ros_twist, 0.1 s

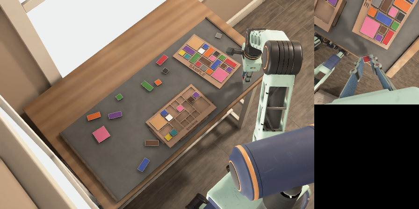R 343 -304 67, 0 0 -100, 76 -65 0, 23. Base. Camera -90 438 1547, 36 -24 -90, -66 -75 -7

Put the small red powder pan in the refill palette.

twist: {linear: {x: 0.029, y: 0.243, z: 0.005}, angular: {x: -0.06, y: -0.01, z: -0.69}}
gripper: {position: 0.018}
cmd_vel: {linear: {x: 0.000, y: 0.000}, angular: {z: 0.00}}
